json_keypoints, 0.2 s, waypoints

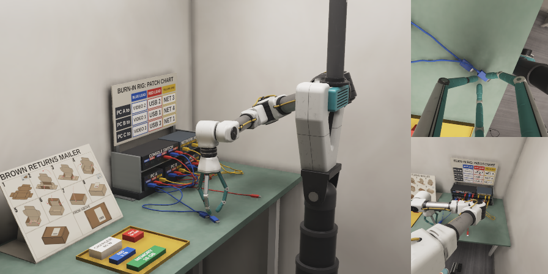R 404 13 43, -5 3 -100, -97 25 6, 21, tips 0 -11 199, 21 12 199, -13 7 200. Base. Camera -510 1583 781, 50 -83 -25, -86 -51 0
{"arm": {"points": [410.4, 9.2, 162.6, 423.5, 7.6, 41.6, 384.3, 17.9, 44.0], "thumb": [0.0, -10.8, 199.3], "index": [21.4, 11.9, 199.3], "middle": [-13.0, 7.3, 199.6]}, "base": [0.0, 0.0, 0.000]}

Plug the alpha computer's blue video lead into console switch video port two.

{"arm": {"points": [411.1, 4.5, 141.0, 424.4, 2.8, 20.1, 385.5, 13.0, 22.4], "index": [21.5, 11.9, 199.2], "middle": [-12.6, 6.8, 200.0]}, "base": [0.0, -0.1, 0.000]}
